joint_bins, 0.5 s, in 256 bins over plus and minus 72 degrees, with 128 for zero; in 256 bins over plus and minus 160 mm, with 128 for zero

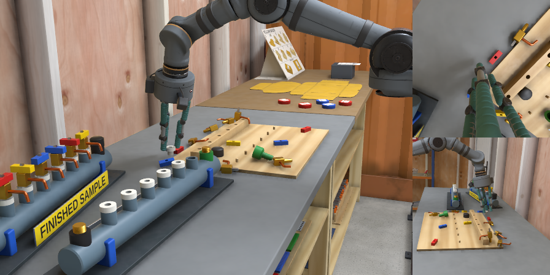R joints 6 -8 60 56 -29 60 -1, 775 -44 45, 23 -16 -96, -12 -98 14, 31. Torso joints 731. Base. Camera 179 1049 397, 39 -88 -27, -92 -40 -2

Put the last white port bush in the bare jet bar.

122 120 101 161 123 126 148 0 128 128 128 128
